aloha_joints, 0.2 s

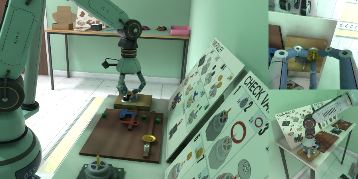R joints -39 3 110 -10 56 -30, 331 250 35, 0 1 -100, 28 96 1, 31, tips 0 -24 132, 20 11 132, -20 12 132. Torso joints 72. Base. Camera 598 -665 397, -24 91 -34, 96 27 3
[-0.689, 0.054, 1.925, -0.173, 0.982, -0.518, 0.22, 0.000, -0.024, 0.132, 0.020, 0.011, 0.132, -0.020, 0.012, 0.132, 0.072, 0.000, 0.000, 0.000]

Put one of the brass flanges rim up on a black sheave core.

[-0.689, 0.055, 1.927, -0.173, 0.979, -0.518, 0.22, 0.000, -0.025, 0.132, 0.021, 0.011, 0.132, -0.021, 0.012, 0.132, 0.072, 0.000, 0.000, 0.000]
